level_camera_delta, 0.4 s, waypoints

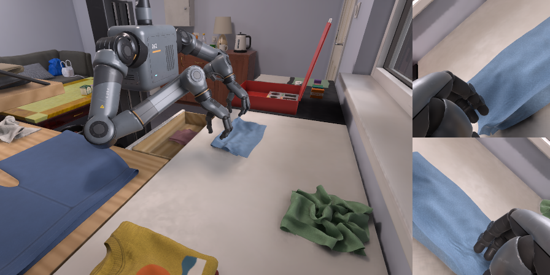R 42 382 770, -8 100 3, 94 9 -32, 35, tips 16 21 124, 26 72 125, 6 73 124, -15 73 121. L 137 384 983, -9 100 3, -88 -9 46, 35, tips 17 -21 124, 26 -72 125, 6 -73 124, -15 -73 121. Base. Camera 1199, 0 47 88, 100 0 0

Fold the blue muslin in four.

R505495498500499501501t500500500i500500500m500500500r500500500 L505495496501501500501t500500500i500500500m500500500r500500500 B500500500
